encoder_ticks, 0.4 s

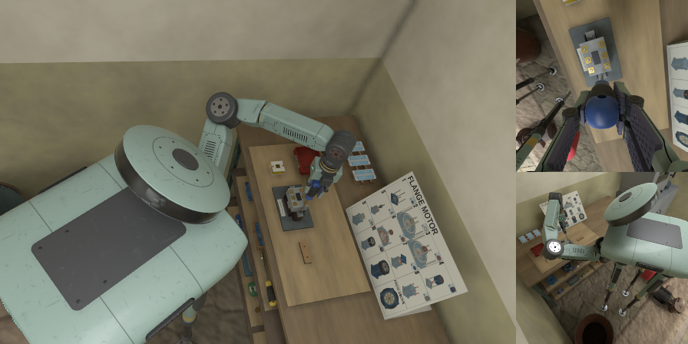R joints -43 117 66 108 57 102 -117, 603 -133 239, 0 0 -100, 69 -73 0, 31. Torso joints 599. Base. Camera -134 -335 1341, 48 27 -83, 71 -67 19
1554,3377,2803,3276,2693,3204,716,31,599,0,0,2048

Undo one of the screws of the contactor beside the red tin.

1537,3397,2812,3287,2678,3181,302,22,600,0,0,2048
